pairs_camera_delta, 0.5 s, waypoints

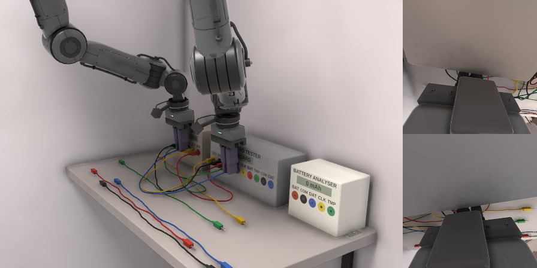R 78 93 1283, 7 95 30, 55 21 -81, 10. L -62 40 1485, 7 95 30, 56 21 -80, 10. Base. Camera 476, 1 -97 -25

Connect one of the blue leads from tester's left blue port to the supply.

R: position x=+17 y=-10 z=+9 rotation rx=+0.7 ry=+0.9 rz=+0.2 grip=-10 | L: position x=+21 y=-14 z=+8 rotation rx=+0.4 ry=+0.3 rz=-1.6 grip=-10 | base forward=-1 left=+0 turn_left=+0.0
